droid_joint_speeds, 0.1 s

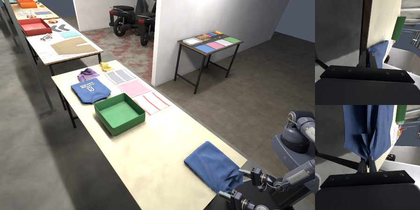R joints -59 94 -30 95 -51 48 69, 438 -112 14, 42 -76 -50, 23 -44 87, 8. L joints 23 88 37 67 20 16 -22, 650 -19 15, 41 -77 -49, 23 -44 87, 8. Torso joints 587. Base. Camera 1214 269 1045, -27 -72 -64, -96 29 8

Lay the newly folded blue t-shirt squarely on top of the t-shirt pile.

[-0.02, -0.08, -0.02, 0.07, -0.01, -0.01, -0.02, 0.96, -0.05, -0.06, -0.01, 0.02, 0.02, -0.01, 0.05, 0.96, 0.001, 0.000, 0.000, 0.00]
